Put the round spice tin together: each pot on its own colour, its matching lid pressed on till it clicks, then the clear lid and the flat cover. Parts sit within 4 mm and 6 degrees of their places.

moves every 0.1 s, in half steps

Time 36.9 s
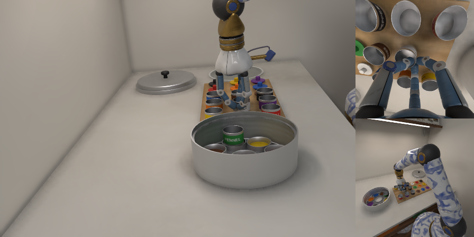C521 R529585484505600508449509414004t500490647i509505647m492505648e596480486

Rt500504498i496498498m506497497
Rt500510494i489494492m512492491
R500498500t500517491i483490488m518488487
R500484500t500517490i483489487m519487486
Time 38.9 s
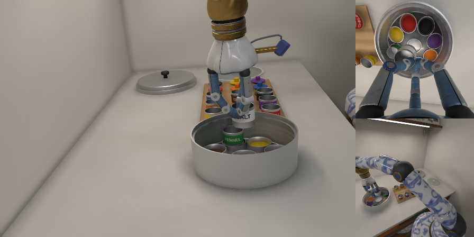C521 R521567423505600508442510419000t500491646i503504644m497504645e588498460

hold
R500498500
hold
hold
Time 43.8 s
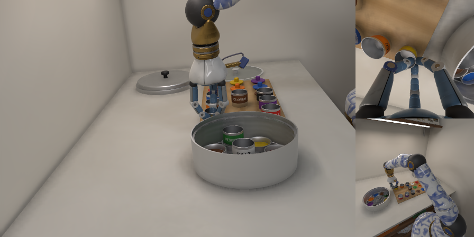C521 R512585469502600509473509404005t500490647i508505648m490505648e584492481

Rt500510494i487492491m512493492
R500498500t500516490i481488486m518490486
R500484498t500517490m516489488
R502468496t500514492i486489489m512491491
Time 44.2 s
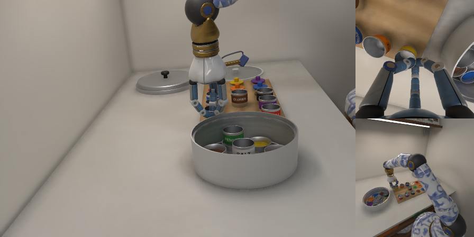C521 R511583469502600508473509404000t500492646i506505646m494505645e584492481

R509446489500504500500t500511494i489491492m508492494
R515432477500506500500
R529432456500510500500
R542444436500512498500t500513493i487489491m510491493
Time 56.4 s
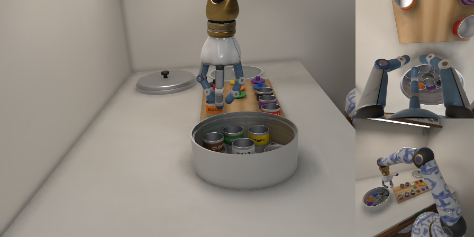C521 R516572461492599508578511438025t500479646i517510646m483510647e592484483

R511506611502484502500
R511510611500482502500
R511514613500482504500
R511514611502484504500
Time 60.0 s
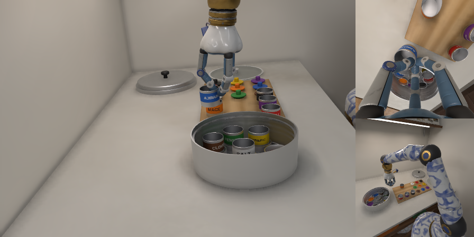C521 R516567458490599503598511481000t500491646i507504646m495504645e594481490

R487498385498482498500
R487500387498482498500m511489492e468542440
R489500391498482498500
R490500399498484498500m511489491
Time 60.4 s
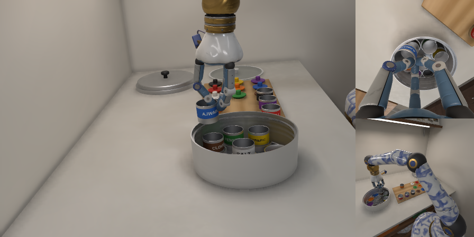C521 R513567434492600501599508494000t500491646i507504646m495504646e587490478

R493500419498488500500t500513493i488491492m513488490
R493500443500492500500t500515492i487490491m515487488
R498498472t500513492i489491492m513488489
R499500490t500512494i491493494m511489491
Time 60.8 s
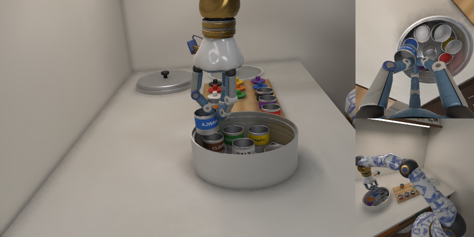C521 R512567424492600501600508499000t500491646i507504645m495504646e583497470

hold
hold
R500520498494500504500m510489491
R502544498490500507500
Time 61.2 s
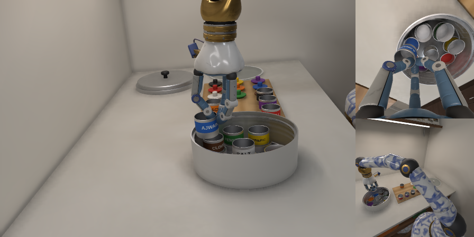C521 R512569424491600499600509499000t500490647i507504646m495504646e583497471

R502562500t500513492i490492493m511488490
R502568500t500515492i488491492m513487489
R500562500t500513493i490492494m511488491
R500546500t500515492i489491492m513487489
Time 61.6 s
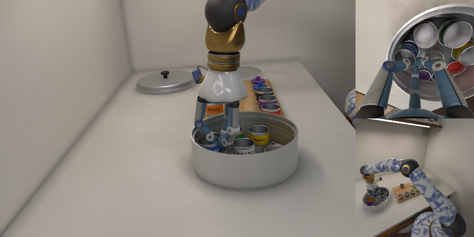C521 R512583423489599496599511499000t500490646i507504646m495504645e582498472

R500530500t500516491i487490491m515485487
R502520500t500513493i492493494m510488491
R500510500
R498504500t500514492i490491493m512487489
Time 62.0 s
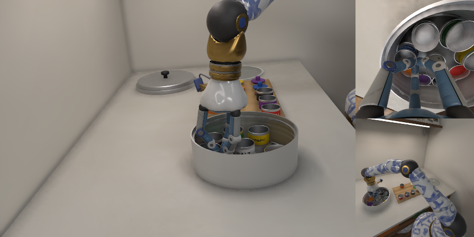C521 R512587423489599496599511498000t500491646i507505646m495504645e581499472

Rt500515492i488489491m514485488
Rt500516491i486488489m516484486
Rt500512493i489490492m513489490
Rt500504498i496497498m504496497
R498500500t500499500i501500500m499500500
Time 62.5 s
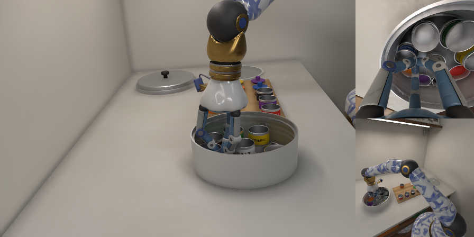C521 R512587423489599496599511498001t500491646i508506646m495505646e581499472

Rt500498500i501500500m499500500
Rt500498500i502500500m498500500
R498498500t500498500i502500500
Rt500495500i505502500m493503500
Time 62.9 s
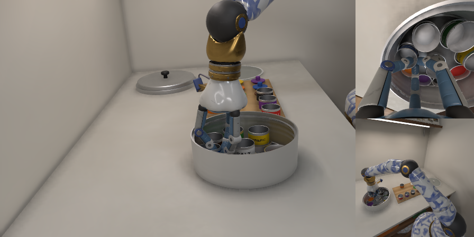C521 R512587423489599496599511498006t500488646i510507646m493506646e581499472

R500492500t500491500i510505500m490505500
R500484500t500493500i508504500
R500464500m494503501
R504448504i501500501m497501501
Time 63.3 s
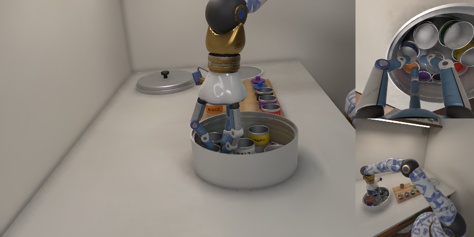C521 R512583423489599496599511499024t500480646i518511646m484510646e582498472

R517440523500506498500
R531444548502512494500t500499500
R544462569503518490500
R555484581503522488500
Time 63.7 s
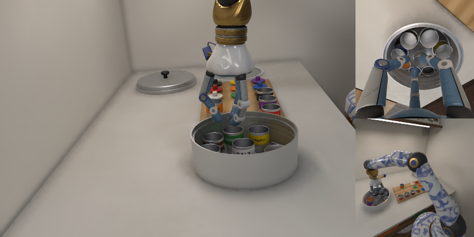C521 R519572434492600498599507489025t500479646i518510647m483510647e588489478

R559496588505524488500
R559498590505526486500
R559500590507526486500
R559504590507526486500
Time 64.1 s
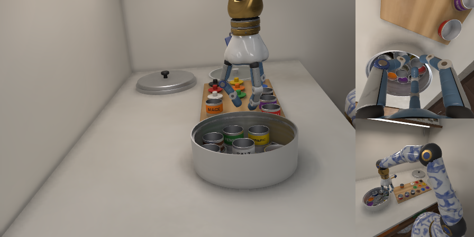C521 R532572453500600502596500471025t500479646i518510647m483510647e597479487

R555514581507524488500
R550522573507522490500
R539526556504516492500
R526524538504510494500
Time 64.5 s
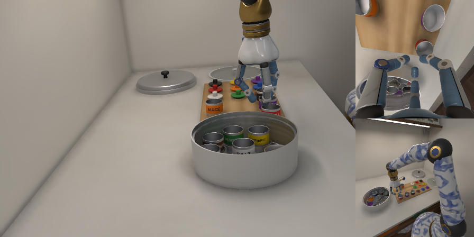C521 R542576466506600504591496458025t500479646i518510647m483510647e603475492

R511514519
R504504506502502498500
hold
hold
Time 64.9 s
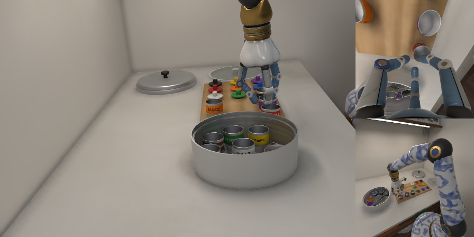C521 R543577468507600505590496457025t500479646i518510647m483510647e603475492

R500516500t500502500i497498499m502498500
R500532500500500498500t500504500i495497499m504497500
R500536500i495497500
R500530500t500504500i496498500m505498500
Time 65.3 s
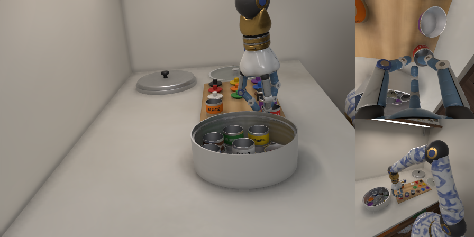C521 R543583468509599505590495457016t500483646i513508647m486508647e600477492

R502518500t500504500i496498500m505498500
Rt500504500i495497500m504497500
Rt500504500m505497500
Rt500504501i495497500m505497500
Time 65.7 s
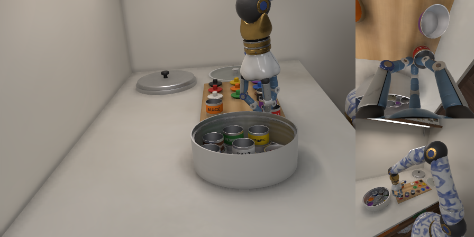C521 R543585467508600505590495457006t500488646i509505647m491505647e599477492

Rt500504501i495497500m505497500
Rt500505500i499500499m500500499
Rt500504498i494497496m506497496
R500498500t500509494i486492490m514493491
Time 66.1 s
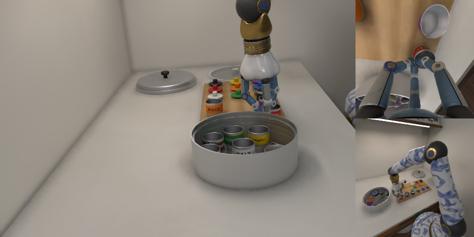C521 R543585468508600505590495457002t500491647i508505647m492503647e600477492

R500486498t500513491i479487485m521489486
R498468496t500514491i478487484m521490486
R497444484500504500500t500512493i477487484m518495489
R496430468500506500500t500512493i480487485m518494488
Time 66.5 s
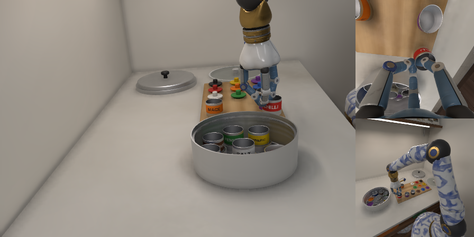C521 R542576465508600505589495455000t500493645i506505646m495498644e602476491

R492432441500508500500i481486486
R487446419500512500500
R486468403500514498500
R486488395500512498500
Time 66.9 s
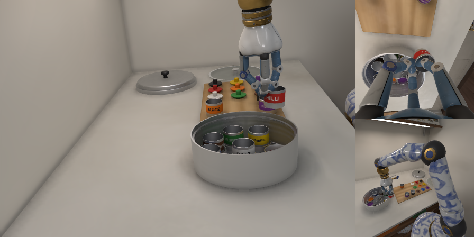C521 R540567448509599505585495448000t500493645i504506646m495495644e601477486

R484498397500510500500
R486500405500510500500e471532444
R489500425500508500500i484485486e479528453
R493500445
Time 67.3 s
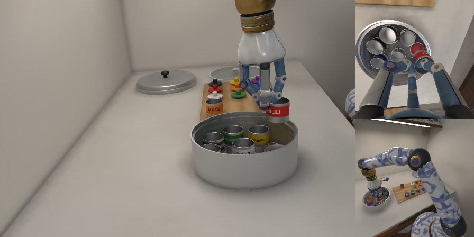C521 R537567430510599505582495442000t500493645i503506646m494494643e594484475

R496500474498502502500m519498489
R499500490
R500500500i486484487
hold
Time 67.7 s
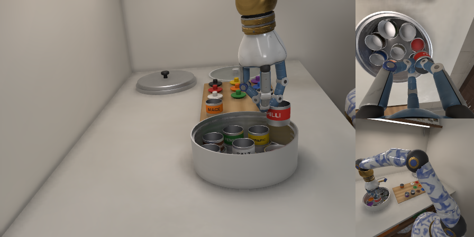C521 R536567427509600504581495442000t500493645i503506645m494494643e593485473

R500500504
R501504512500490498500
R503510520500482498500
R503524516
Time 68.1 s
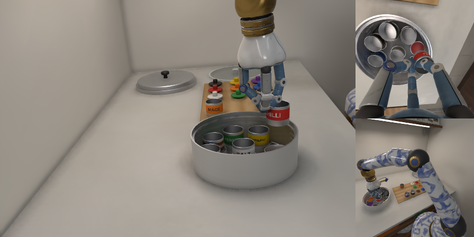C521 R537568430509599505586494448000t500493645i503506645m494494643e593485474

R502538506500496500500
R500558500
R500568500
R500560500
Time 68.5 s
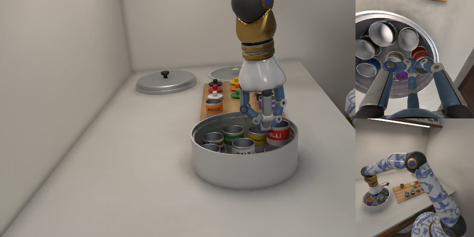C521 R537581430510599505586494449000t500493645i503506645m494494643e591487474

R500546500
R500530500
R500520502
R502510500
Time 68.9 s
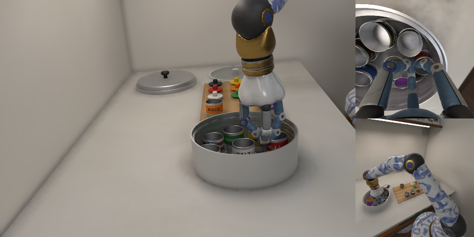C521 R536587431509599505586495449000t500492645i502505645m494494643e588490473

Ri487484488
hold
hold
Rt500510494i489490491m515499492
Rt500504499i497496498m505500498
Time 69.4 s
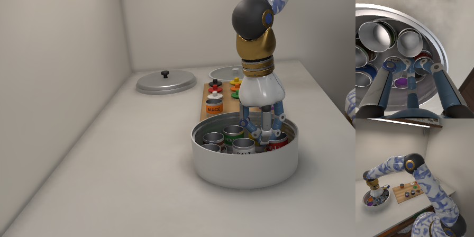C521 R536587431509599505586495449000t500492645i502505645m494493643e588490473

R504500496t500499500i501500500m500501500
R502500492i501501500m500501500
R503498490t500499499i502501500m499502500
R503496490t500499499i502501500m499503500
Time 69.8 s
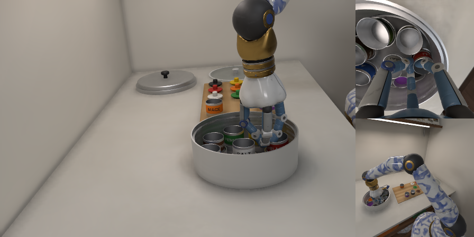C521 R537587429509599505586494449004t500489646i504506645m491493643e588490473

R502492494t500494499i508503500m493508501
R500484498t500490500i514505501m490513502
R500464500t500492501i512504501
R502444506500502500500i508502501m495510502
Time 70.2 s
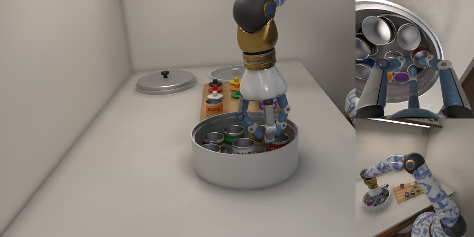C521 R537581429509599505586495449022t500480646i516511646m482505645e589489473

R506438532502512500500
R512446565504526502500m500503501
R517466591506538504500
R520484605506546506500m500501500
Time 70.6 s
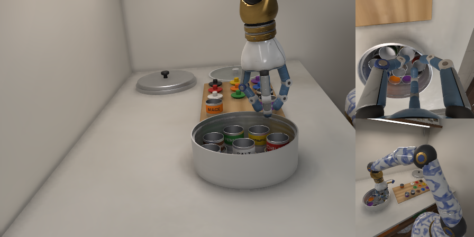C521 R539572440508600505576497435025t500479647i517511646m482510646e597480479

R519496609506552506500
R521502609506554506500
R519506609506554506500
R519510609506554506500
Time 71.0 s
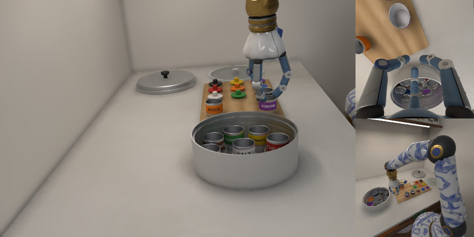C521 R544573466504600506541504409026t500479647i518511646m482510646e608472487

R519512609506556506500
R520514607506554506500
R520514603504548506500
R518512595504542506500
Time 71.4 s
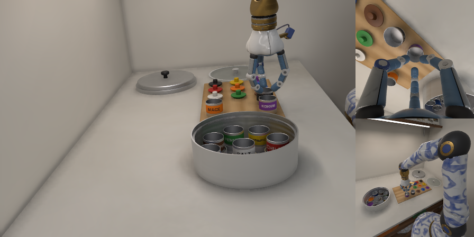C521 R549576489502600507504507400026t500479647i518511646m482510646e615469493

R513508575504532504500
R509506553504522502500
R504504528502512500500
hold
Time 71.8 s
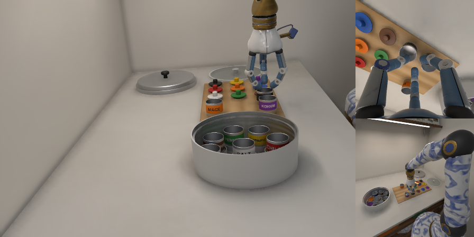C521 R551577499501600508490508401026t500479647i518511646m482510646e617468495

R500500500
hold
R500502500t500503500i499499500m502499500
R502516500500500502500t500505500i497498500m504498500
R502532498t500505500
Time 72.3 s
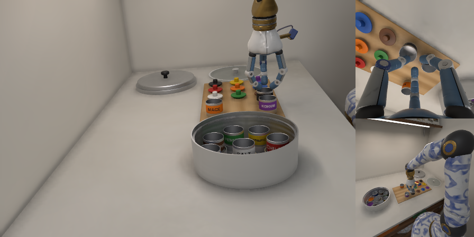C521 R551578498501600509490509401024t500481647i517510646m483510646e616468495

R502538498t500505500i497498500m504498500
R500532500t500505500i496498500m504498500
R500518500t500505500i496498500m504498500
R500506500t500505500i496498500m504498500
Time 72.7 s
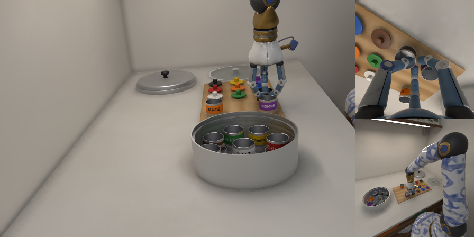C521 R551585498501600508490508401011t500488647i513508646m488507646e612470495

Rt500505500i496498500m504498500
Rt500505500i496498500m504498500
Rt500501500i496497500m500499500
Rt500504498i497497498m504497498
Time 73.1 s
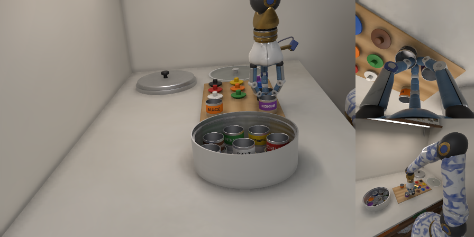C521 R551585498501600508490508401005t500491648i509506647m491506647e612470495

Rt500510494i490493493m512493492
R500498500t500516490i484489487m518489487
R500484500t500517490i483489487m517488487
R500466498i485489489m515488489
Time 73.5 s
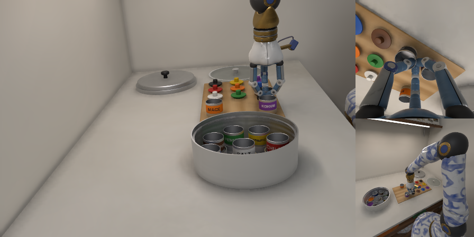C521 R551584498500600508490508401000t500493646i506505645m494505645e613469495

R497446484500508500500
R492438465500520500500t500515491i491488492m512488490
R488448439500538500500m512487490
R483466421500552500500
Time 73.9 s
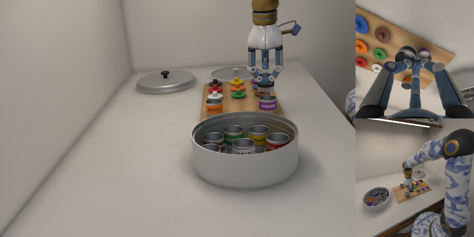C521 R549572491501600508476508403000t500493646i503506643m496505644e618468493

R481480413500558498500t500516490i492487492m511487490
R483486415500560498500
R485488419500560500500i493487493m511486490
R485490421500560500500
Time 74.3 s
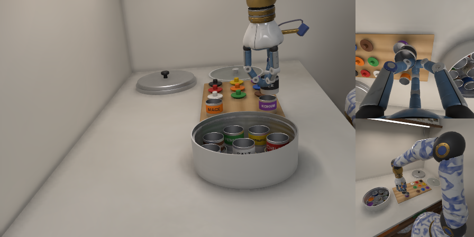C521 R545569473505600508437509423000t500492646i503505643m496505644e613470487

R483490421498558500500
R483492423498558500500t500517490i494487493m510486490
R485496423498560502500
R485498423500560502500i495486494m510486491e482518459
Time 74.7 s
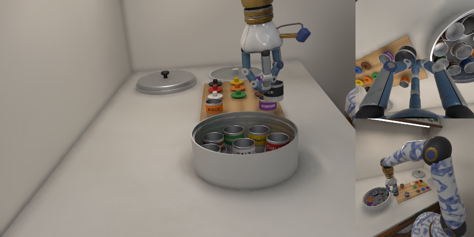C521 R542567456507600504410509456000t500492646i503505643m496504644e607474480

R485498423500558500500
R485498421500558500500
R483500421498560502500
R483500417498560502500t500518489i496486494m509486491
